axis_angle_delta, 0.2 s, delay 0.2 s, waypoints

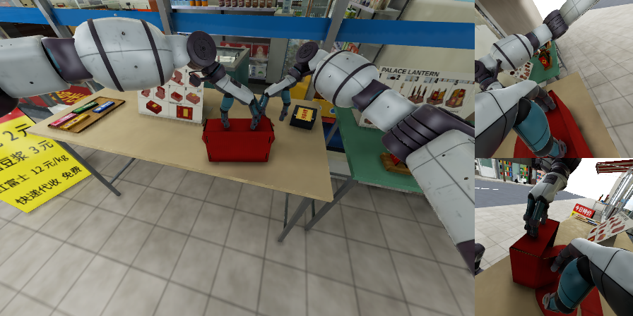R 829 -157 949, -30 1 -95, 2 100 0, 55, tips 21 20 153, 30 93 154, 6 98 154. L 716 -9 995, 0 0 -100, 0 100 0, 79, tips 20 -10 154, 30 -108 155, 6 -113 154. Base. Head 0 48. Camera 225 -1 1345, 67 0 -74, 0 -100 0

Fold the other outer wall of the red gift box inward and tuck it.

right position: -0.3 2.3 -1.3; rotation: -0.07 0.99 -0.13 8.3; gripper: 6.0; thumb: 0.0 -0.3 0.0; index: 0.0 0.7 0.0; middle: 0.0 0.1 0.0
left position: 0.0 0.3 -2.2; rotation: 0.88 0.03 0.47 0.3; gripper: 8.9; thumb: 0.1 0.7 0.0; index: 0.0 -0.4 0.0; middle: 0.0 0.0 0.0
base: 0.0 0.0 0.0
